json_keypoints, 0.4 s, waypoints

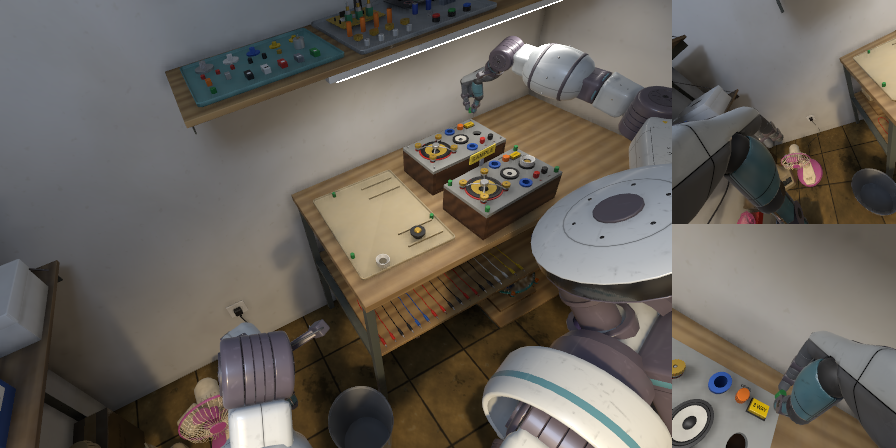R 821 -718 181, 0 0 -100, 95 -32 -1, 0, tips 21 43 153, 24 72 155, 9 55 78. L 513 456 293, 0 0 -100, -100 0 0, 119, tips 21 14 152, 30 -130 154, 6 -130 154. Base. Camera 130 503 944, 59 -42 -69, -69 -71 -16
{"right": {"points": [821.8, -718.1, 301.0, 811.6, -714.2, 181.1, 831.0, -720.8, 181.0], "thumb": [21.2, 43.0, 153.2], "index": [24.0, 72.3, 155.3], "middle": [9.1, 55.4, 78.5]}, "left": {"points": [512.8, 456.1, 412.8, 443.4, 456.1, 292.8, 582.4, 456.1, 292.9], "thumb": [21.4, 13.5, 151.9], "index": [29.9, -129.6, 153.6], "middle": [5.8, -130.1, 154.5]}, "base": [0.0, 0.0, 0.000]}

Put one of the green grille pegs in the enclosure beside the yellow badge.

{"right": {"points": [825.5, -734.3, 269.4, 815.9, -731.2, 149.4, 835.2, -737.5, 149.4], "thumb": [22.2, 50.9, 151.3], "index": [25.0, 64.7, 153.1], "middle": [9.1, 55.5, 78.5]}, "left": {"points": [513.0, 456.0, 412.6, 443.4, 456.0, 292.6, 582.4, 456.1, 292.5]}, "base": [-0.1, 0.0, 0.000]}
